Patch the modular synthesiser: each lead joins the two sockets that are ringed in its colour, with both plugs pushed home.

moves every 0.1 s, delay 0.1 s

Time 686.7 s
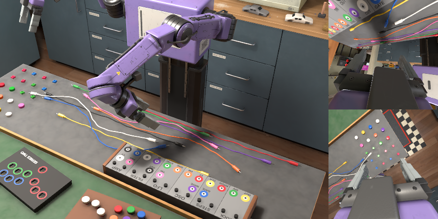C538 R357681611465590474440500580094e395657699 L487706497566571524465500594094e506653539

hold
hold
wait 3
L494502494
hold
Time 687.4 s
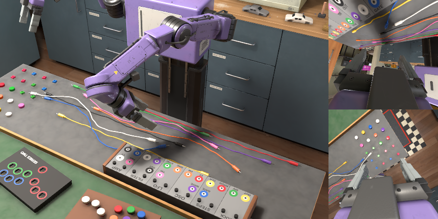C538 R357681611465590474440500580094e395657699 L486706496566571522468500595094e505654540

L493502494
L494501494
hold
hold
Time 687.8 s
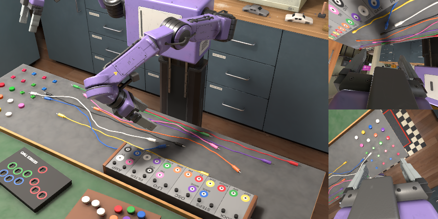C538 R357681611465590474440500580094e395657699 L486707496566571522468500595094e505655539

L495510495499500504460
L495521495498499508460
L495532495496500512460
L495538495496500512466
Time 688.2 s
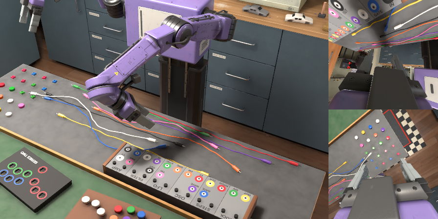C538 R357681611465590474440500580094e395657699 L485710496563575522468500595054e506654539

L495540495498501506500
L495540495501500498500
L495540495503500491500
L495540495504500489500
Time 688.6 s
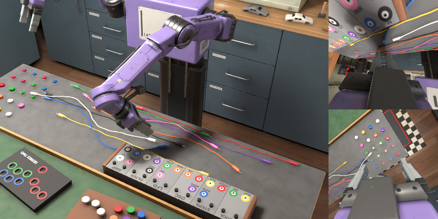C538 R357681611465590474440500580094e395657699 L485722495559578520468500595020e507654538

L496536495503500490500
L496529496
L496519496501500497500
hold
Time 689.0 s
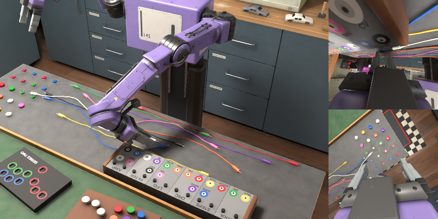C538 R357681611465590474440500580094e395657699 L485733496566571522468500595020e504670537

hold
hold
hold
L509508500501500499500
L522515506501501498500
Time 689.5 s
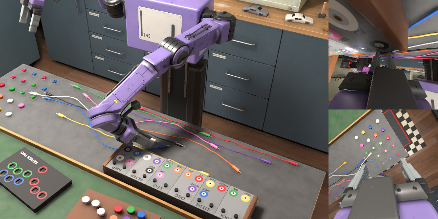C538 R357681611465590474440500580094e395657699 L486734496567571522468500595020e503673537

L528519508
L525520507
L516519503
L507518500
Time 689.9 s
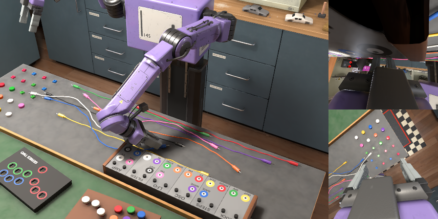C538 R357681611465590474440500580094e395657699 L494739499568570522469500595020e505663537

L501514498
L499511498501500500480
hold
hold
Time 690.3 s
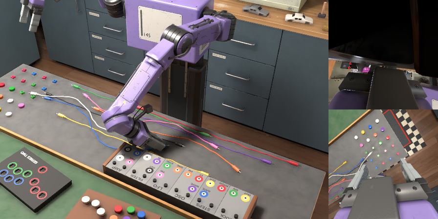C538 R357681612465590473440500580094e395657699 L495741499567572521469501595020e506661536

hold
hold
hold
L501500499498497503500
L501489500493494509500
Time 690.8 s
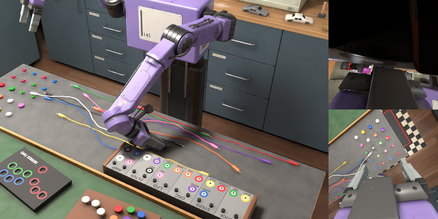C538 R357681612465590474440500580094e395657699 L495741499566572521469501595010e507661536

L501475499488492515500
L498461498485491519500
L496454498485491520500e535419524
L494454497485491520500e538426527
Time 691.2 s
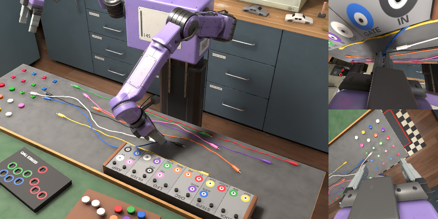C538 R357681611465590474440500580094e395657699 L496733499553583516461507592010e511646538

L492455494485491519500e539434530
L491455492485490519500
L489455490485490519500
L487455489485491519500
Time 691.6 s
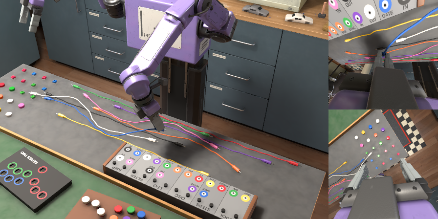C538 R357681611465590474440500580094e395657699 L494718498532595505450513585010e521627545

L484457486485491519500
L481459483485491520500
L478463479485491520500
L475467476485491520500
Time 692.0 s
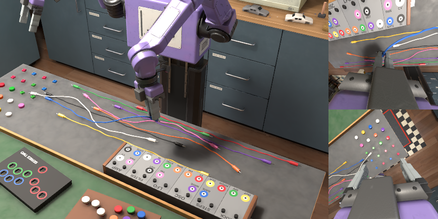C538 R357681611465590474440500580094e395657699 L489704494512599490438515577010e529617552

L472481473485491519500
L470498472484491519500
L474520476484491519500
L479536481484491520500
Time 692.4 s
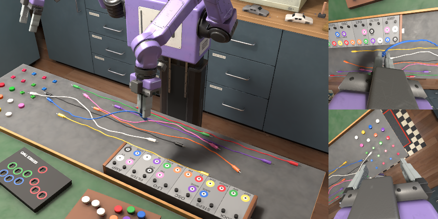C538 R357681611465590474440500580094e395657699 L481698487493596473428513568010e532614556

L486547487484491520500
L491551491484491520500
L495550494484491520500
L497545496485491519500
